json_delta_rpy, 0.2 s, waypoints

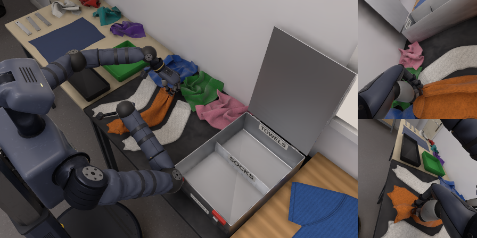R 399 95 885, 0 0 -100, 47 88 0, 0, tips 14 39 124, 22 50 126, 4 51 125, -13 47 122, -28 49 109. L 660 81 884, 1 0 -100, -46 89 0, 0, tips 15 -38 125, 22 -51 126, 4 -51 125, -12 -47 122, -28 -49 110. Base. Camera -26 -738 2062, 41 46 -79, 74 -68 -1

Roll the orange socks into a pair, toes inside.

{"right": {"position": {"x": 1.1, "y": 15.1, "z": -15.3}, "rotation": {"roll": 0.2, "pitch": -0.2, "yaw": 0.0}, "thumb": {"thumb_x": 4.2, "thumb_y": 31.4, "thumb_z": -15.5}, "index": {"index_x": -2.7, "index_y": -17.8, "index_z": -7.9}, "middle": {"middle_x": 0.5, "middle_y": -8.7, "middle_z": -4.5}, "ring": {"ring_x": 0.2, "ring_y": 0.6, "ring_z": 0.4}, "little": {"little_x": 0.1, "little_y": 0.0, "little_z": 0.0}}, "left": {"position": {"x": 2.8, "y": 14.0, "z": -16.4}, "rotation": {"roll": 0.1, "pitch": 0.4, "yaw": 0.2}, "thumb": {"thumb_x": 4.7, "thumb_y": -33.0, "thumb_z": -16.3}, "index": {"index_x": -3.6, "index_y": 19.6, "index_z": -9.5}, "middle": {"middle_x": 0.5, "middle_y": 8.2, "middle_z": -4.5}, "ring": {"ring_x": 0.0, "ring_y": 0.1, "ring_z": 0.0}, "little": {"little_x": 0.2, "little_y": -0.8, "little_z": 0.0}}}
